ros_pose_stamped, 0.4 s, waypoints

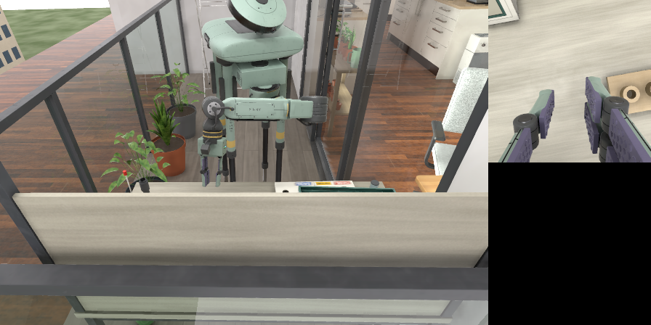R 633 -323 142, 31 -15 -94, -46 -89 -1, 30. Base. Camera 1439 -415 807, -78 20 -59, 27 96 -3
pose: {position: {x: 0.6330, y: -0.3229, z: 0.1419}, orientation: {x: 0.956, y: -0.236, z: 0.171, w: 0.039}}
gripper: {position: 0.0296}
base: {forward: 0.0000, left: 0.0000, turn_left: 0.000}

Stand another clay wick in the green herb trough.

pose: {position: {x: 0.5739, y: -0.4448, z: 0.1143}, orientation: {x: 0.935, y: -0.307, z: 0.169, w: 0.053}}
gripper: {position: 0.0302}
